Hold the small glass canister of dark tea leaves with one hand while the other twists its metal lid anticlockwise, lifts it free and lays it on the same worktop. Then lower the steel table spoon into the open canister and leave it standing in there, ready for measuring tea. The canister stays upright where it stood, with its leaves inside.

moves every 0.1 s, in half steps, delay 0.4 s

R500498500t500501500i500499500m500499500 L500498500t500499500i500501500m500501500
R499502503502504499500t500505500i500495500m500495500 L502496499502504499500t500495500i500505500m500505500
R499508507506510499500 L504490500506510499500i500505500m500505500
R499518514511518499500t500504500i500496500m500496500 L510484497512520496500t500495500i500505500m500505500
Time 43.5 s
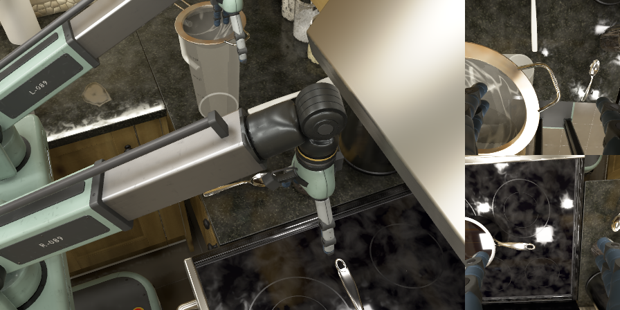C550 R524688372500600500467500594126t500425646i512574647m488574647e501638371 L490688494500600500533500406126t500575645i512426647m488426647e469637486

R500526521518526500500t500504500i500497500m500497500 L515480494518530495500t500496500i500504500m500504500
R502534529522534499500t500508503i500494502m500494502 L520480491520538496500t500496500i500503500m500503500
R502540533525540500500t500501500i500499500m500499500 L524482489523542497500t500492502i500506501m500506501
R503546539529544503500t500510502i500492502m500492502 L528486485522544495500t500499500i500501500m500501500
R502550542532548505500t500498499i500503499m500503499 L531492481520546496500t500490502i500509502m500509502
R502554546535552506500t500509501i500493501m500493501 L534498475516544496500t500502500i500499500m500499500
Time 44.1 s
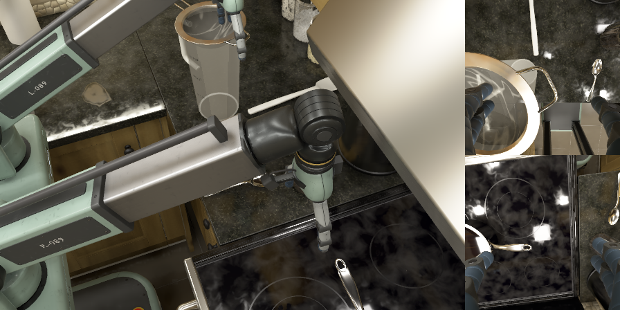C550 R524691375501600506475495597119t500431646i512567647m488567647e500640370 L492686494502600506524505403118t500568646i512433647m488433647e469635483

R502556546536554508500t500495498i500504498m500504498 L536508469512542498500t500504499i500497499m500497499
R503560548538554511500t500495498 L537516464507540496500t500506498
R503560548540554515500 L537524460503538496500
R502562551542552519500 L537532455498534496500
R503562553543552520500 L538538452495532496500
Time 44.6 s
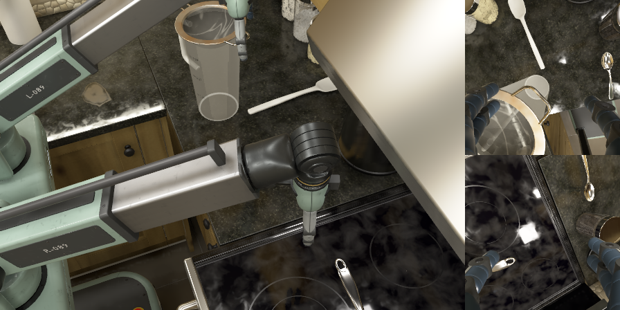C550 R524701384504596526509473596109t500438647i512563648m488563648e498651367 L498683490509598520491520402104t500560647i512440648m488440648e471635473

R503562553542550523500 L540540451493528495500
R503562553543550525500 L540542447490528494500
R502560551544548527500 L540546447488526495500
R502560551547546529500 L538548448486524494500
R504560550547544529500 L538550448483522493500
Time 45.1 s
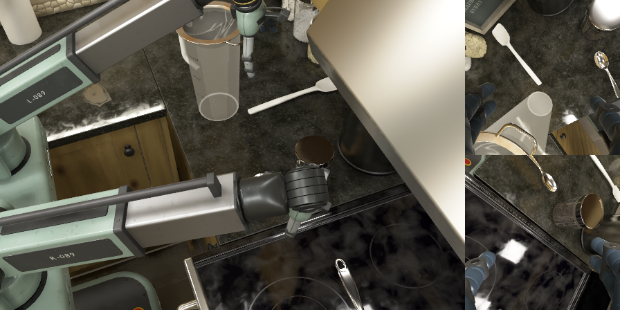C550 R525715395509585551549451572116t500433645i512566646m488566646e495668364 L507689481517597518465523409114t500566645i512435647m488435647e474640466

R504558550548542531500 L537548446481520494500
R505556547547538532500 L535548447481520494500
R504554546547536534500 L535548447481518494500
R505552543547534534500 L533548451480516492500
R504548541547532534500 L531546452480514492500
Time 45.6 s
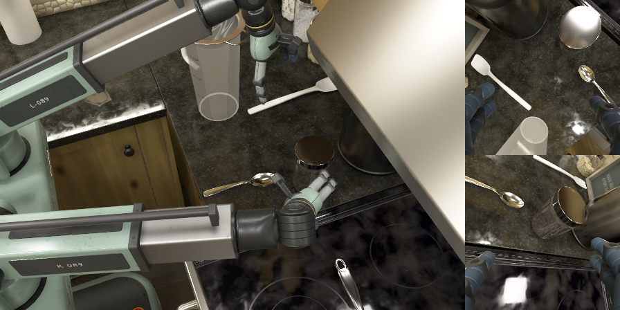C550 R526728407516567573580448530116t500433645i512566646m488566646e492689363 L516700469523597505449517416114t500566645i512435647m488435647e479649463

R503544539545528533500 L530542454483514493500
R502542538541524530500 L527540458484512495500
R504538532537522528500 L525536462484510495500
R503534526536520524500 L521532468486508494500
R501526520529516521500 L517526473488508495500
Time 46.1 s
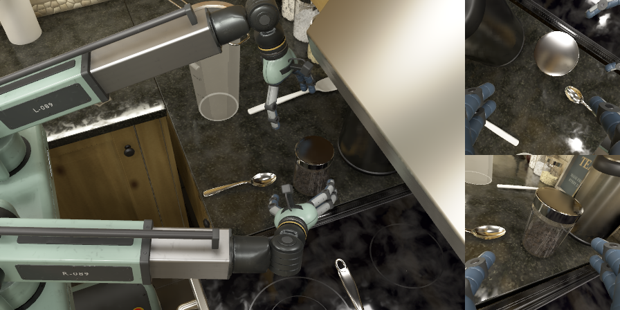C550 R528740418524542587594467490116t500433645i512566646m488566646e488711364 L524711457527595488438508422114t500566645i512435647m488435647e483659462

R501520515525512516500 L514520479492506498500
R501512511516506512500 L509510486493504499500
L503504494
hold
hold
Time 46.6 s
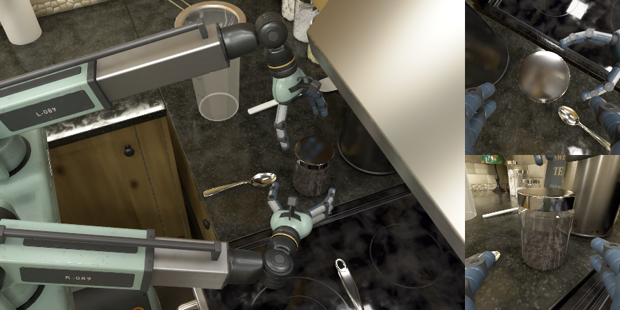C550 R529748425533522592595493468116t500433645i512566646m488566646e485727367 L530719449529592475432502426114t500566645i512435647m488435647e487667461

hold
hold
hold
R498496501
L498496501
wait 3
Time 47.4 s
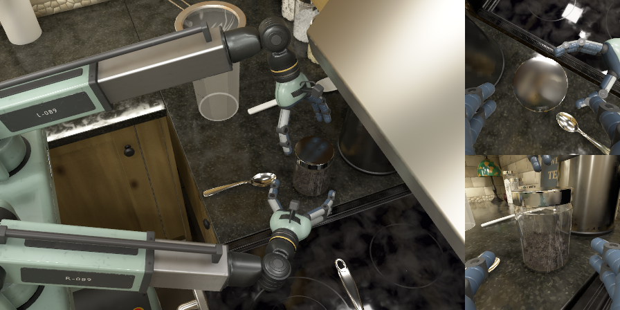C550 R529750426534518592594500465116t500433645i512566646m488566646e485731368 L531720447529591472431500428114t500566645i512435647m488435647e489669461

R503498505t500504500i500498500m500498500 L502504499t500495500i500505500m500505500
R507498512t500511502i500492502m500492502 L505512497500502500500
R511500526t500504500i500495500m500495500 L511528492500506500500t500498500i500501500m500501500
R516504539t500510502i500491502m500491502 L517540489500508500500t500491501i500506501m500506501
R520506550t500498499i500500499m500500499 L519548485500508500500t500499500i500501500m500501500
R521508557t500508501i500492501m500492501 L519550485t500493501i500508501m500508501
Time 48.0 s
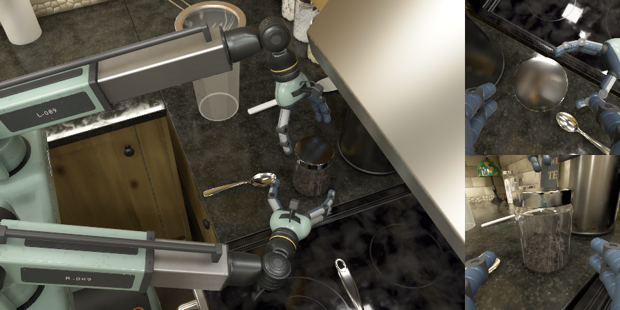C550 R529749426534518592594500465113t500435646i512565647m488565647e485731368 L531721447529591472431500428109t500564646i512437647m488437647e489669461

R520508555t500495499i500502499m500503499 L514538488t500503500i500499500m500499500
R518508551i500503499 L507524492
R513506536i500505499 L503510496t500504499i500497499m500497499
R509502525
hold
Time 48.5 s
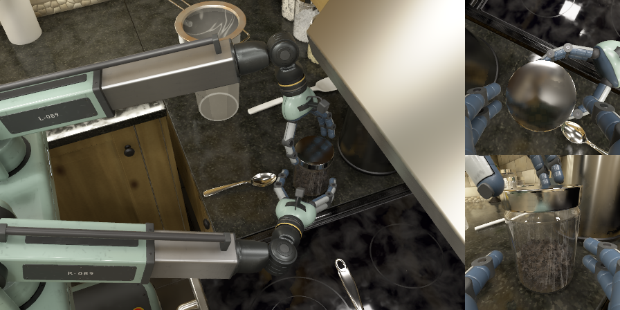C550 R533751436534518592594500466095t500444647i512556648m488556648e488732375 L535730444527591470428499431097t500557646i512443647m488443647e493676460

R500498504
hold
hold
Rt500505500i500495500m500496500 Lt500492500i500505500m500505500
hold
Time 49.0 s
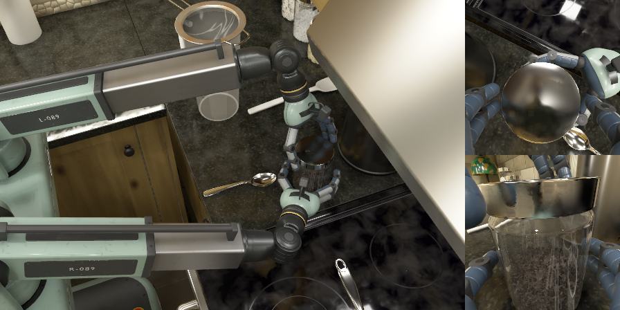C550 R536752442534518592594500465106t500438646i512560647m488561647e492733382 L535732443528591470428500431104t500561645i512440647m488440647e494679459

Ri500495500m500496500 Lt500494500i500505500m500505500
Rt500502500i500495500m500495500 Lt500499500i500505500m500505500
Ri500495500 Li500505500m500505500
Rt500497500i500495500m500495500 Lt500499500i500506500m500506500
Ri500501500m500495500 Lt500497500i500501500m500506500
Ri500501500m500495500 Lt500496500m500500501
Rt500502499i500499500m500499500 Lt500501500i500501500m500501500
Rt500512500i500492500m500494500 Lt500488500i500512500m500512500
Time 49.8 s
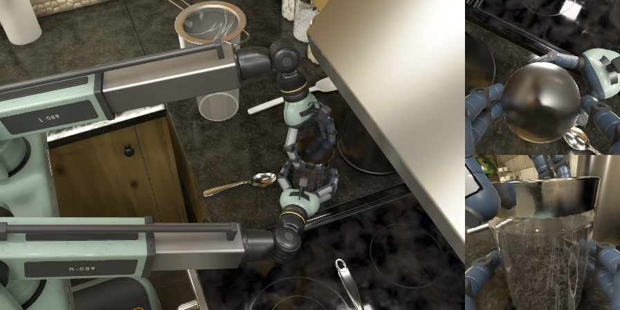C550 R536752442534518592594500465094t500443646i512554647m488555647e491733382 L535732443528591470428500431090t500554646i512447646m488447646e494679459

Rt500524500i500482500m500484500 Lt500474498i500522499m500523498
Rt500534497i500474498m500475498 Lt500463494i500529497m500530496
Rt500535496i500473498m500473498 Li500527497m500529497
Rt500537494i500471496m500470496 Lt500462493i500529496m500531496
Rt500537494i500470496 L500498500499496498500t500463494
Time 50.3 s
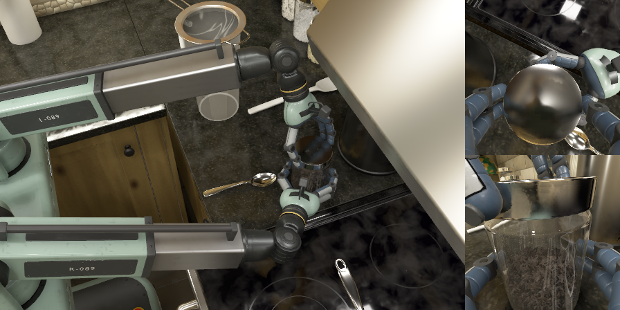C550 R536752442534518592594500465087t500446646i512550647m488550646e491733382 L535732444528591470428500431084t500552645i512451646m488451646e494679459

L500498500499488498500
L499498498500474500500
L499498498500458500500
L499498498500442500500
L498498496500428500500
L498498496500420500500
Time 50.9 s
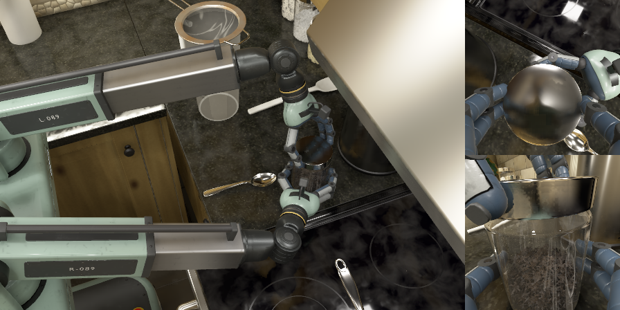C550 R536752442534518593594500466084t500448646i512548647m488549647e491733382 L535732443529591471430500428082t500551645i512452647m488451646e493679458

L498498496502416499500
L499498494502416499500
L500498496500418500500
L500498496499420498500
L500498496499420498500
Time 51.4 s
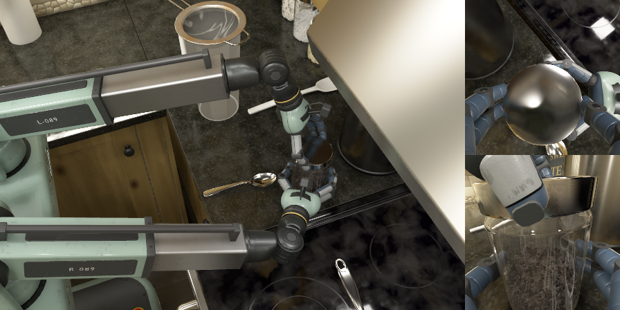C550 R536752442532518593595500467084t500448645i512548647m488549646e493733382 L535732443538591487468500405082t500551645i512452647m488452646e488679451

L502498495500420500500
L502498495500422500500
L503498496500424500500
L503498496500428500500
L503498496500438500500
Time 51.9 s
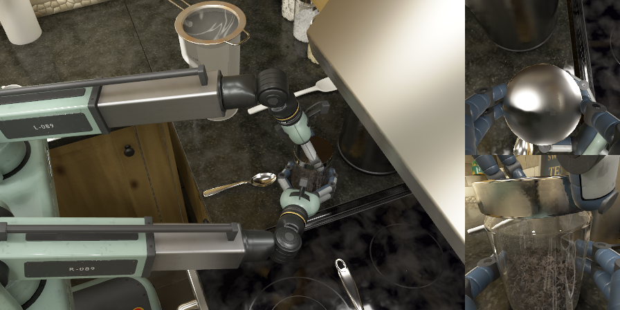C550 R536752442534518592594500466084t500448645i512548647m488549646e492733382 L535732443539591511528500404082t500551645i512452646m488451646e486679438

L504498498500452500500
L502498499500470500500
L502498499500484500500
L500498500
hold
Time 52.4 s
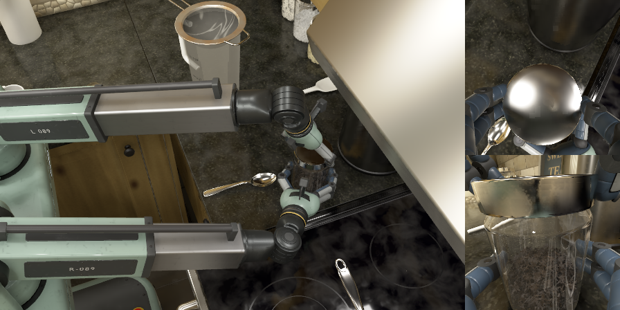C550 R536752442534518592594500466084t500448645i512548647m488549646e492733382 L535732442528591530573500432082t500551645i512452646m488451646e493679428

hold
Lt500481499i500515499m500516499
Lt500499500i500500501m500500501
Lt500502500i500498500m500498500
L500498500500504500500t500504500i500497500m500497500
L498498501500512500500t500509500i500492500m500492500
L498498501500526500500i500492500m500492500
L497498504500546500500t500504500i500495500m500495500
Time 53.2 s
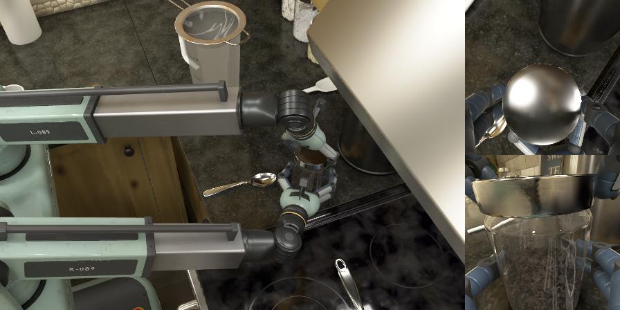C550 R536752442534518592594500466084t500448645i512548647m488549646e492733382 L535732442524591533580500439085t500551645i512450647m488449646e496679426

L496498505499566498500i500499500m500499500
L495498507500586500500t500499500m500501500
L497498506500598500500
L497498506500606500500
L498498505499608498500m500501500
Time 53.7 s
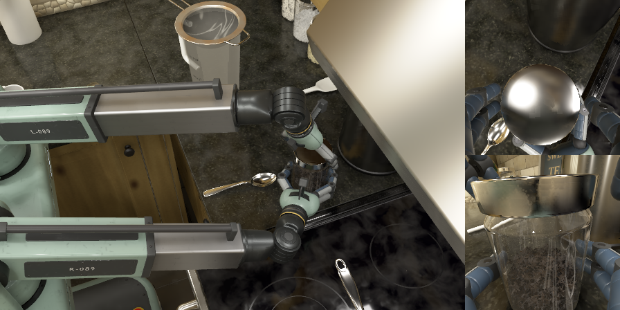C550 R536752442534518592594500465084t500448645i512548647m488549646e491733382 L536732442530591528567501426101t500560645i512442647m488441646e493679427

L499498507499608498500
L502498508500606500500
L501498506500602500500
L503498505500592500500
L502498504500574500500
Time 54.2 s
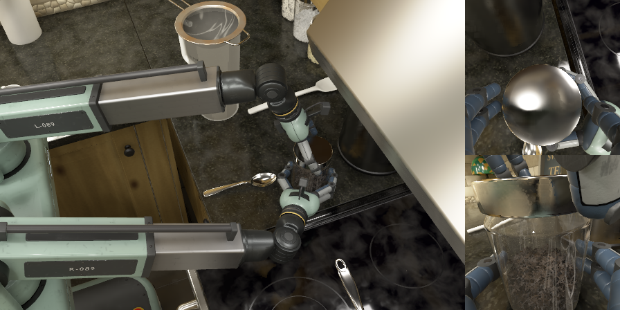C550 R536752442534518592594500465084t500448645i512548647m488549646e491733382 L535732443541591499498500400100t500559645i512442647m488442646e486679442

L502498504500554500500
L500498500500532500500
L498498501
hold
hold
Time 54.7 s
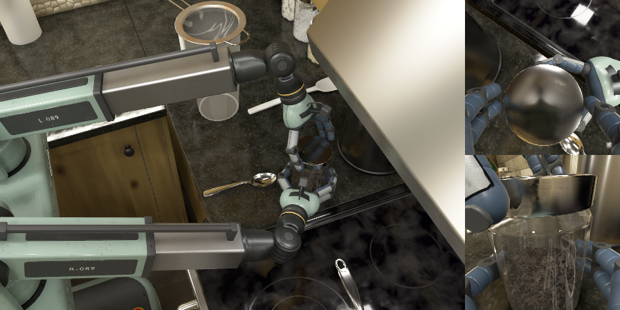C550 R536752442534518592594500465084t500448645i512548647m488549646e491733382 L536732443531591474435500424100t500559645i512442647m488442646e491679456

hold
Lt500495500i500504499m500506500
hold
Li500505500m500506500
Lt500498500i500506500m500506500
Lt500498500i500506500m500506500
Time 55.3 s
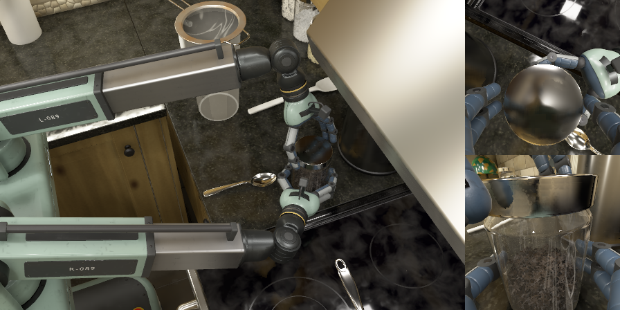C550 R536752442534518592594500465084t500448645i512548647m488549646e491733382 L536732443528591471428500431100t500559645i512442647m488442646e494679459

Lt500502500i500506500m500506500
Li500506500m500501500
Lt500487501i500510501m500510501
Lt500472499i500519499m500520499
Lt500462495i500528497m500528497
L499498498500496500500i500529496m500528496
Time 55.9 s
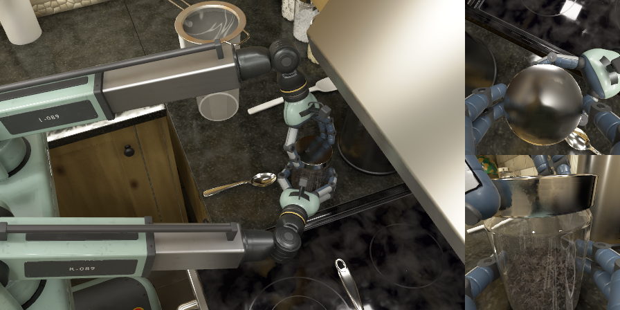C550 R536752442534518592594500465084t500448645i512548647m488549646e491733382 L536732443528591471428500431087t500556645i512451646m488451646e494679459

L499498498500488500500t500462493i500531495m500531495
L497498499500474500500
L496498497499458498500t500463494
L496498497499444498500
L497496495499432498500
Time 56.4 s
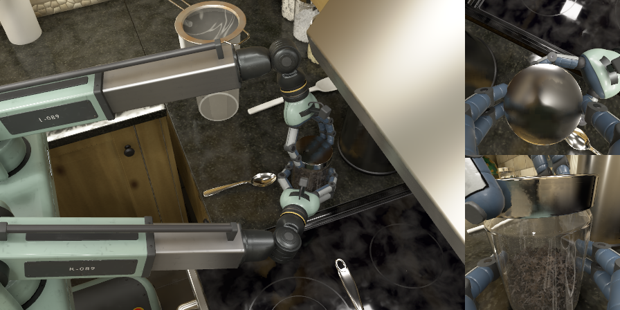C550 R536752442534518592594500465084t500448645i512548647m488549646e491733382 L536732443528592471428500430082t500552645i512453647m488453646e494679459

L497496495500426500500
L497498495500422500500
L499498494502422499500
L500498496502422499500
L502496495502422499500
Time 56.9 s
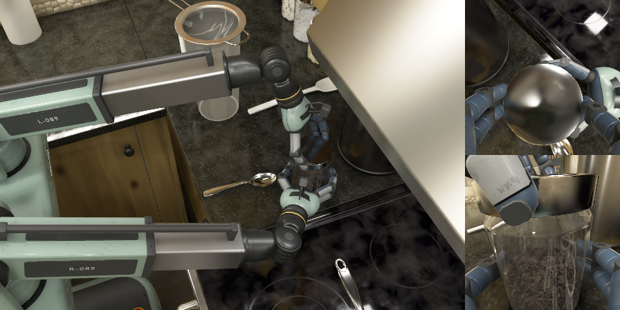C550 R536752442534518592594500466084t500448645i512548647m488549646e492733382 L535732443537591483459500409082t500552645i512453647m488453646e489679453

L502498495499420498500
L502498495499420498500
L502498495500422500500
L503496496500424500500
L503496496502428499500
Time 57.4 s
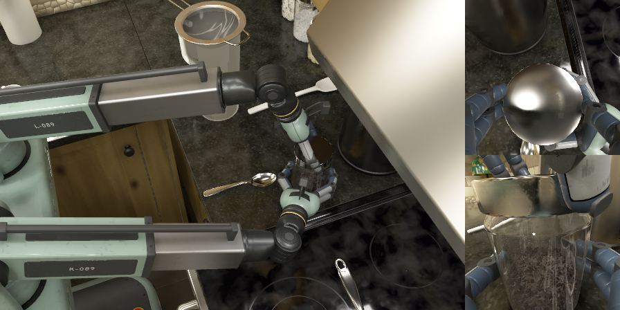C550 R536752442534517592594500466084t500448645i512548647m488549646e492733382 L535732443540592507516500401082t500552645i512453647m488453646e486679441

L503494496502438499500
L503492496500454500500
L502492499500470500500
Rt500539493i500469495m500469495
L500496500500494500500
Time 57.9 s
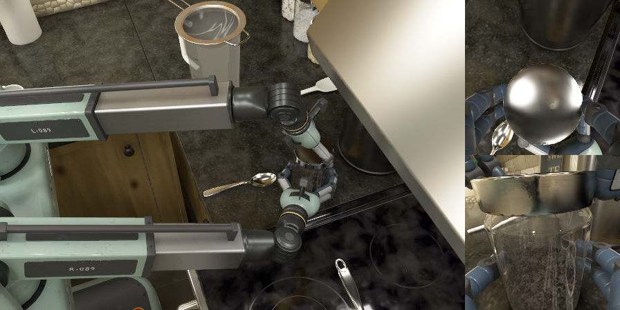C550 R536752442534518592594500466084t500448645i512548647m488549646e492733382 L535732443530591527567500426082t500552645i512453647m488453646e491679430

hold
hold
L497470506
L491444514t500468496i500525497m500526497
L482430530502498499500t500472497i500522498m500523498
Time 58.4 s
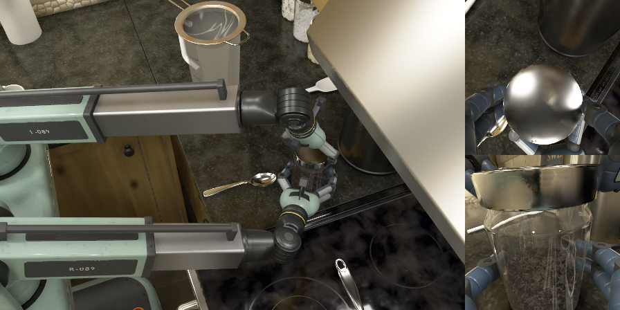C550 R536752442534518592594500465084t500448645i512548647m488549646e491733382 L535731442525591532579500439082t500552645i512453646m488453646e495678426

L471438547502492499500t500475498i500520498m500521498
L462458565502486499500t500477499m500520499
L455478576500482500500t500479499i500518499m500519499
L450506584501480502500t500480499i500517499m500518499
L448528585502480504500i500516499m500517499
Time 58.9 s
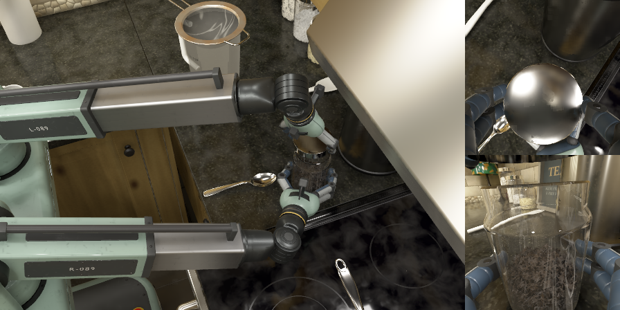C550 R536752442534518592594500465084t500448645i512548647m488549646e491733382 L534722445525591533580500440082t500552645i512453647m488453646e494672427

L449554579503482505500t500481499
L452572571503484505500m500516499
L457590559502488504500i500515499
L463604549500492504500
L469614539t500481500
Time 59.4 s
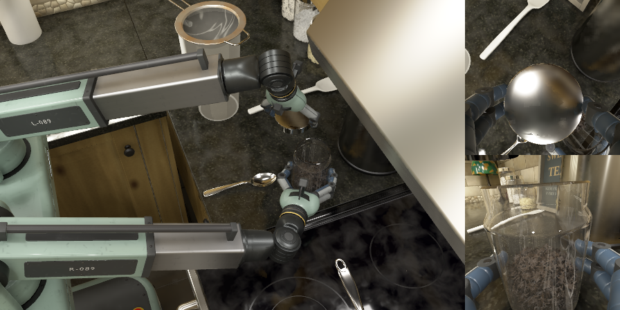C550 R536752442534518592594500465084t500448645i512548647m488549646e491733382 L524722462519591536587501451083t500553645i512453647m488453647e488670439

L475616529
L481604519m500515499
L488586511
L494556506
L496532502
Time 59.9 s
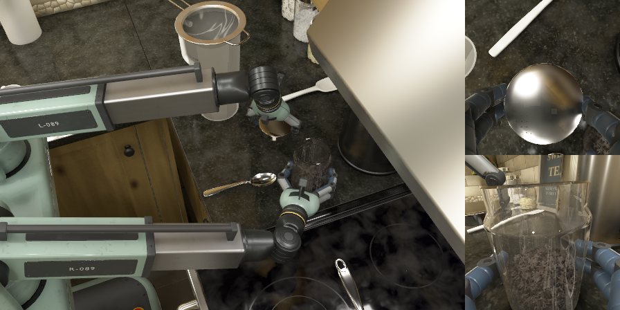C550 R536752442534518592594500465084t500448645i512548647m488549646e491733382 L515744474514591538590504457083t500553645i512453647m488453646e482687449

L498514501
L500506500
hold
hold
Rt500520499i500484499m500484499 Lt500491500i500507500m500508500
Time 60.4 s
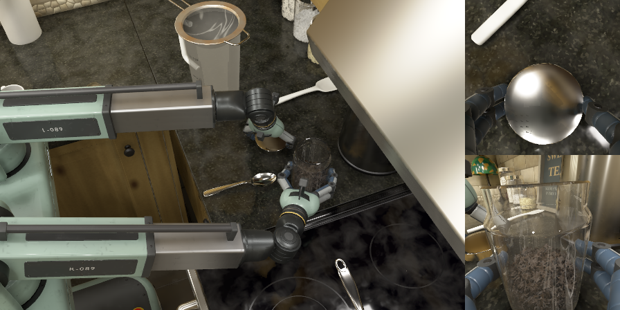C550 R536752442534518592594500465084t500448645i512548647m488549646e491733382 L513759476514591538590504457083t500553645i512453647m488453646e480702451

Rt500501500i500500501m500500501 L500500500t500501500i500501500m500501500
Rt500498500i500502500m500502500 Lt500502500i500498500m500498500
R499498498t500497500i500504500m500504500 L498498501t500503500i500496500m500496500
R497498495t500492500i500510500m500510500 L497494499t500508500i500489500m500488500
R494496485t500487500i500514500m500513500 L498488501t500508500i500489500m500486500
R489492472t500492500i500510500m500510500 L500478500t500503500i500493500m500490500
R484490457t500498500 L500470500t500499500m500498500
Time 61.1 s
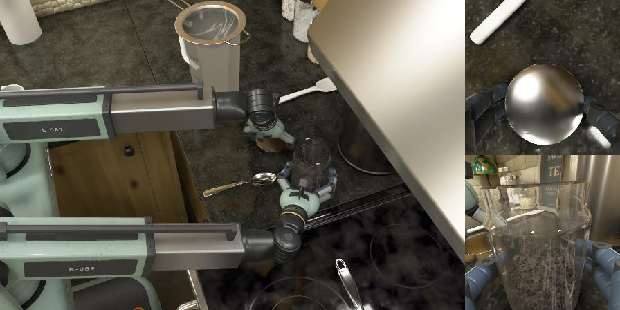C550 R536752442534518592594500465088t500445645i512550647m488550647e491733382 L513759476513591538590505457086t500556645i512452647m488452646e480702451

R479488448m500501500 L500466500
R477488444 L499468498t500499500
R481488451 L500474500
R485490463 L500482500
R491494480 L498490501
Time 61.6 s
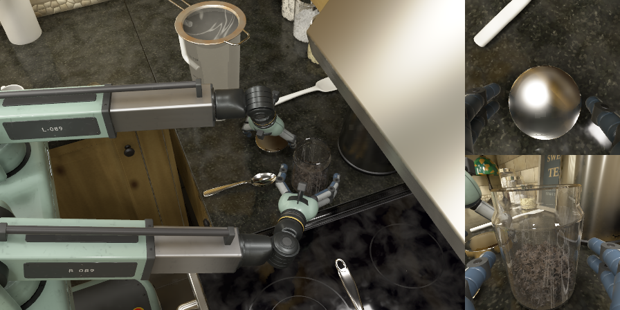C550 R534751438534518592594500465111t500435645i512563647m488563647e490732378 L513756476514591538590504457104t500561645i512441647m488439646e480700451

hold
hold
L500498500
hold
R499498498t500507501i500495500m500495500 L500496500
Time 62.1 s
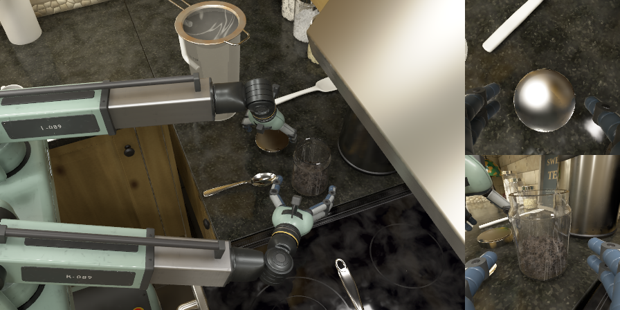C550 R530749428534517592594500465111t500436645i512563647m488563647e486731370 L513752476514591538590504457103t500561645i512441647m488440646e480696451

R494498494495500498500t500513501i500489500m500489500 L501492502501502497500
R489498488488500495500t500511500i500489500m500489500 L505484504502502495500
R480496484481498490500t500507500i500489500m500489500 L508474507502502490500
R474494480475496486500t500504500i500489500m500488500 L511466508502504487500
R466492479467492481500t500504500i500489500m500488500 L512458510503504485500
R461492482462488480500t500506500i500489500m500488500 L515450510505504484500
R455494488455482476500t500508500i500488500m500488500 L516444514504504482500
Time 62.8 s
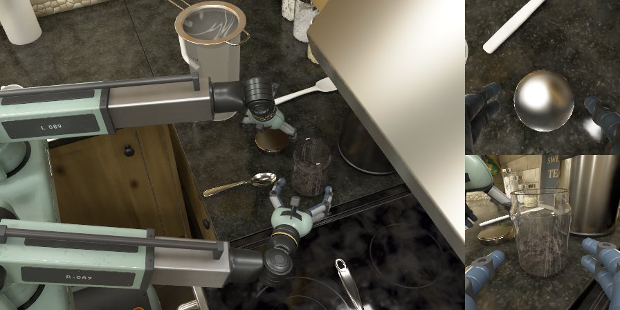C550 R530749427534520592594498465091t500446646i512554647m488554647e485729370 L513750476515591538590503457103t500561645i512441647m488440646e479695451

R452492496454476473500t500508500i500488500m500488500 L519442515505504479500
R450492504450470470500t500508500i500488500m500488500 L519438515505506479500
R448492509450464470500t500511500i500488500m500488500 L521436514504504478500
R448492517449458468500t500512500i500494500m500494500 L521432514504504478500
R447492519451454467500t500512500i500495500m500495500 L522432515505504475500
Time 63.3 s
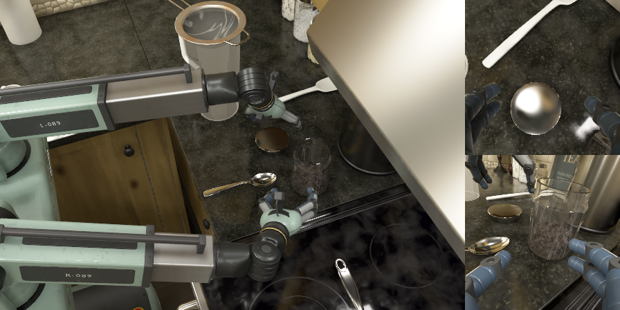C550 R522749423532537587594478475067t500454646i512538647m488537647e478720369 L517741479526588540589495454103t500561645i512441647m488440646e476689452

R448494521451450467500t500505500m500499500 L522430515505504475500
R449494523451446467500t500508498i500491498m500492498 L522430515505504475500
R448496526453442468500t500506500i500499500m500499500 L521430514503504476500
R448496526454440470500t500510497i500494498m500493498 L521430514503504476500
R448498526458438473500t500502500i500503500m500503500 L519430515503504476500
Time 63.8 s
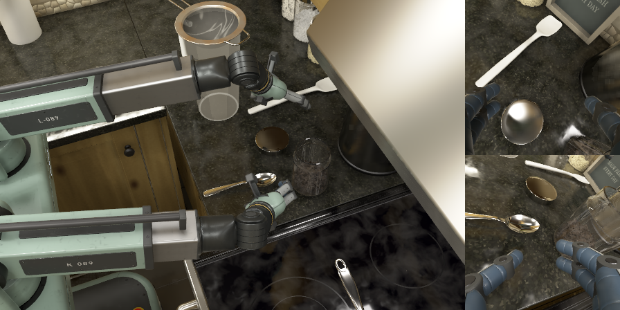C550 R511748425522562575587453514038t500469646i512524647m488524647e473707376 L522727482542581542585481451103t500561645i512441647m488440646e472681454

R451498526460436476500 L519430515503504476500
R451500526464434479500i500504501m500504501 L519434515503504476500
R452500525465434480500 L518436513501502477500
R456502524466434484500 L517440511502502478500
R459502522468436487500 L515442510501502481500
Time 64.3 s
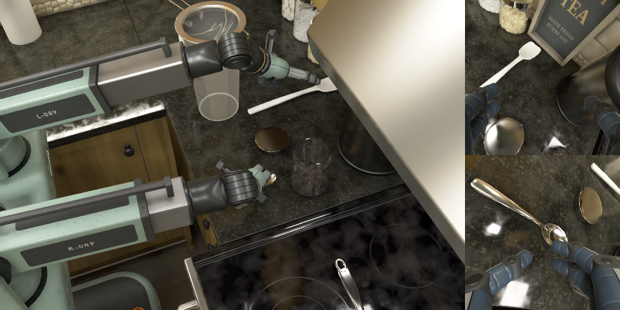C550 R499748430510582556557449564022t500480644i512518646m488518645e469697388 L527712485557571542579467448103t500561645i512441647m488440646e468673456

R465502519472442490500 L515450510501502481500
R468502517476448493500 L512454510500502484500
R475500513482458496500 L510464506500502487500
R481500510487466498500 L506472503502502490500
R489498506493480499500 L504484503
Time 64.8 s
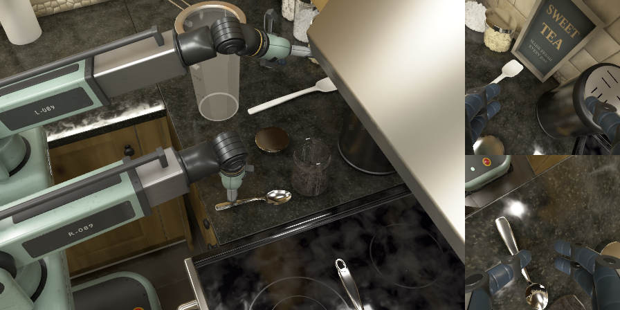C550 R489749434500594535510466593028t500478645i512522647m488522646e466692403 L531698488569559542571456446103t500561645i512441647m488440646e465667459

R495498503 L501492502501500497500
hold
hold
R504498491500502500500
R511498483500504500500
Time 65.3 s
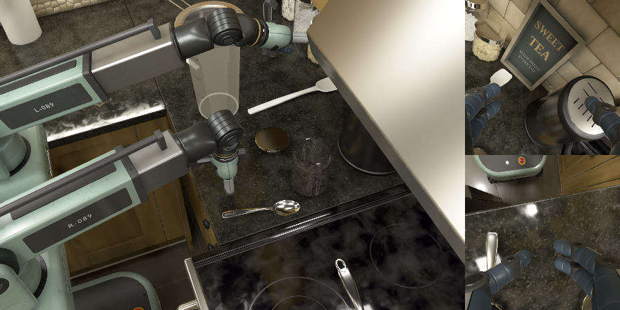C550 R483750437495598521479478595028t500478645i512522647m488522646e464691412 L534690489575553541566449445103t500561645i512441647m488440646e464665460

R517496473500508500500
R522494465500510500500
R527494461499510498500
R527494458499510498500
R529496457500512500500
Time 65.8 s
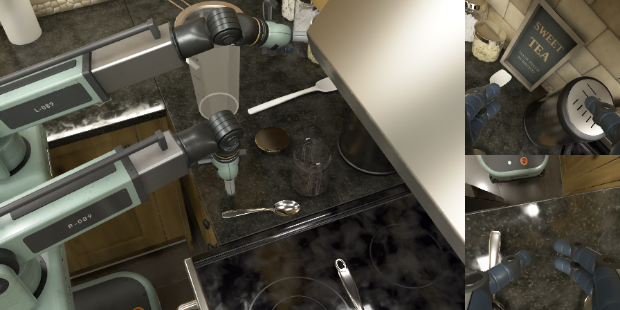C550 R484749435495598521479479595028t500478645i512522647m488522646e465691411 L534690489575552541566449445103t500561645i512441647m488440646e464665461

R529498457500512500500
R527502458500512500500
R527502461500510500500
R523504467500508500500
R518502474500506500500
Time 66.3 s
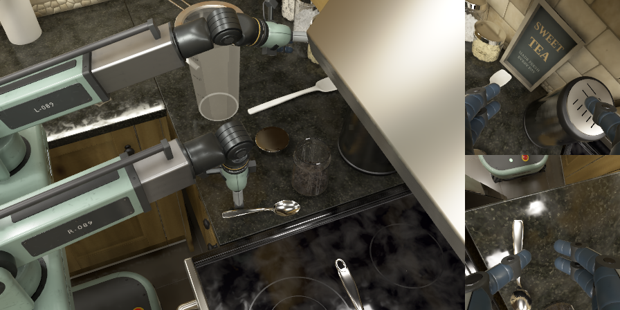C550 R490749427497598521487479597028t500478645i512522647m488522646e468690404 L534690489575552541566449445103t500561645i512441647m488440646e464665460

R510502485
hold
R501498497
hold
hold
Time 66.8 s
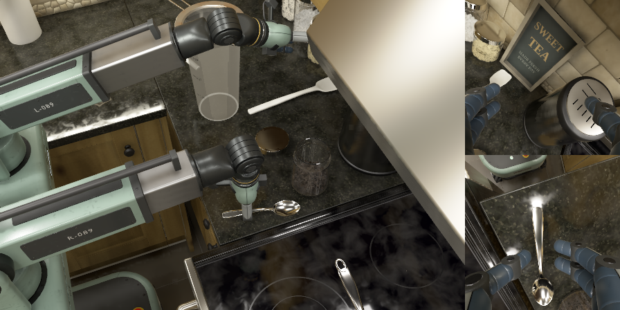C550 R495749419498598521493479597028t500478645i512522647m488522646e473691398 L534690489575552541566449445103t500561645i512441647m488440646e464665460

R498504501500502500500
R499512503
R498524505
R498536510
R498540510
R498538510
R498526505
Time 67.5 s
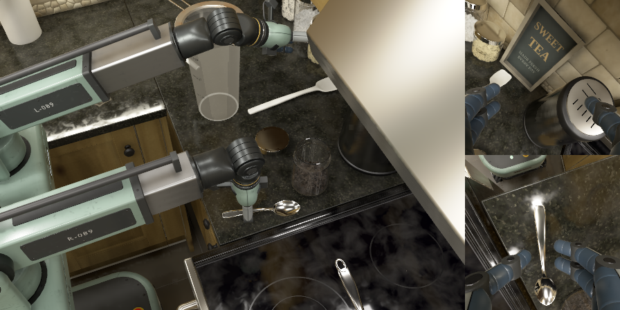C550 R496750419499598521494479598028t500478645i512522647m488522646e473692397 L534690489575552541566449445103t500561645i512441647m488440646e464665460

R497516504
hold
hold
Rt500499501
hold
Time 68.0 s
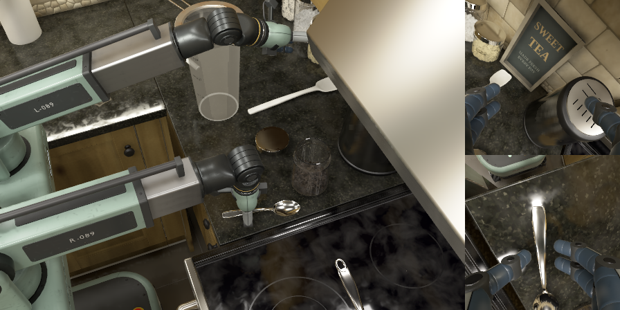C550 R495758420499598521495479598028t500478645i512522647m488522646e473698399 L534690489575552541566449445103t500561645i512441647m488440646e464665460

Rt500498501
Rt500504501i500495500m500495500
hold
Rt500505500i500495500
Rt500505500i500495500m500495500
R501502502t500505500i500495500m500495500
Rt500505500i500495500m500495500
Rt500505500i500495500m500495500
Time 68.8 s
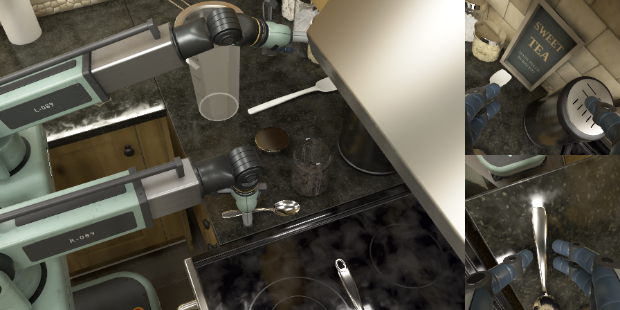C550 R495759420499598521495479598022t500481646i512519647m488519646e473698399 L534690489575552541566449445103t500561645i512441647m488440646e464665460

Rt500499500i500495500m500495500
Rt500505498i500496498m500496498
Rt500511495i500492496m500492496
Rt500517492i500489494m500489494
R500492500t500515493m500489495
